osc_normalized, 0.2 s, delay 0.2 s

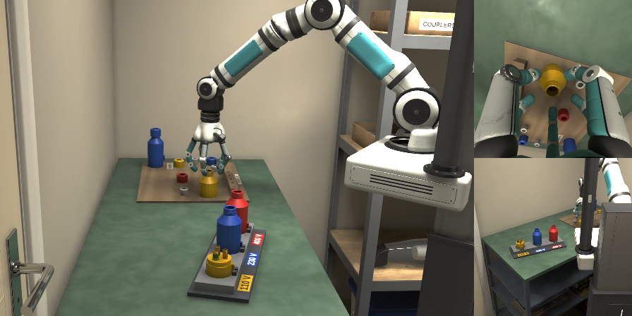R 645 119 102, 0 0 -100, 100 4 0, 69, tips 0 -43 147, 40 -13 147, 25 34 147, -25 35 147, -40 -13 147. Base. Camera -265 1391 581, 51 -81 -27, -84 -55 4

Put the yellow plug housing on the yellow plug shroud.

[0.002, -0.006, -0.127, 0.000, 0.000, 0.000, 0.16, 0.000, 0.019, 0.000, -0.010, -0.001, 0.000, -0.006, -0.014, 0.000, 0.007, -0.013, 0.000, 0.013, 0.007, 0.000, 0.000, 0.000, 0.000]
